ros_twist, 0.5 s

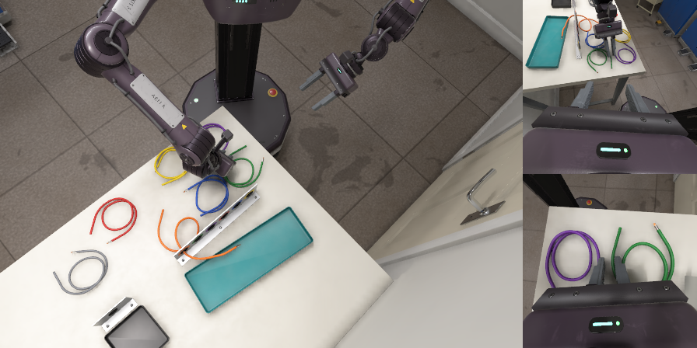R 447 -122 16, -38 39 -84, 73 69 0, 18. L 368 125 187, 25 -75 -61, -95 -32 0, 60. Camera 894 -195 1136, -31 14 -94, 17 98 9

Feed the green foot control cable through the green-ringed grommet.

right_twist: {linear: {x: 0.000, y: 0.000, z: 0.000}, angular: {x: 0.00, y: 0.00, z: 0.00}}
right_gripper: {position: 0.000}
left_twist: {linear: {x: 0.001, y: 0.000, z: 0.000}, angular: {x: 0.00, y: 0.00, z: 0.00}}
left_gripper: {position: 0.060}
